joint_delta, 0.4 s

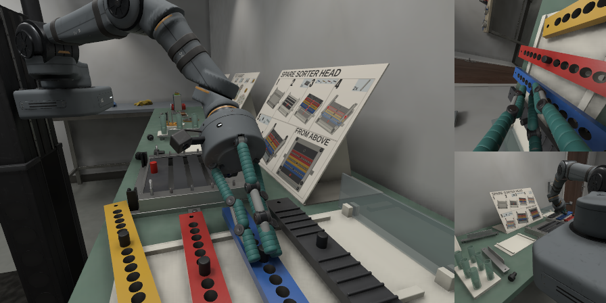R joints 79 -44 72 70 -106 47 -30, 468 -659 48, 3 -81 -58, -87 26 -41, 18. Torso joints 801. Base. Camera 370 -892 248, 22 93 -30, 97 -23 -2

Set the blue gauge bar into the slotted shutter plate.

R508487471527504502498492
